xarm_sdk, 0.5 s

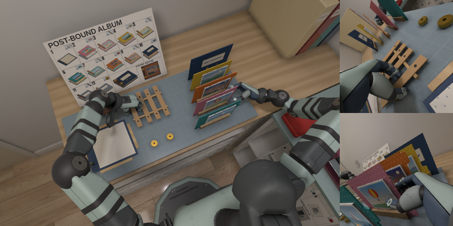R 432 -275 92, -1 99 -16, 100 1 3, 17, tips 13 24 104, 18 54 105, 3 54 105, -10 55 102. L 553 104 33, 0 -1 -100, 0 100 -1, 26, tips 13 -20 105, 20 -58 105, 5 -59 105, -9 -34 55. Base. Camera 154 119 952, 33 -15 -93, -40 -92 1
right.set_servo_cartesian([432.2, -275.3, 91.7, 170.2, -80.9, 100.5])
right.set_gripper_position(179)
right.move_thumb(12.7, 24.3, 104.3)
right.move_index(17.6, 54.0, 105.3)
right.move_middle(3.4, 53.8, 105.1)
right.move_ring(-10.4, 54.5, 102.3)
left.set_servo_cartesian([553.5, 104.5, 33.0, -179.2, -0.1, -179.7])
left.set_gripper_position(274)
left.move_thumb(12.8, -20.1, 104.5)
left.move_index(19.6, -58.5, 105.1)
left.move_middle(5.3, -58.8, 105.3)
left.move_ring(-8.6, -34.2, 55.3)
base.move(0.0, 0.0, 0.0)

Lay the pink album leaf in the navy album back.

right.set_servo_cartesian([432.0, -275.2, 91.9, 170.0, -80.9, 100.8])
right.set_gripper_position(65)
right.move_thumb(12.7, 29.3, 104.3)
right.move_index(17.6, 46.9, 105.4)
right.move_middle(3.4, 47.7, 105.2)
right.move_ring(-10.4, 47.3, 102.3)
left.set_servo_cartesian([553.4, 104.6, 33.0, -179.2, -0.1, -179.7])
left.set_gripper_position(175)
left.move_thumb(12.8, -24.6, 104.5)
left.move_index(19.6, -54.5, 105.0)
left.move_middle(5.4, -54.3, 105.3)
left.move_ring(-8.6, -34.2, 55.2)
base.move(-0.1, 0.2, 0.0)
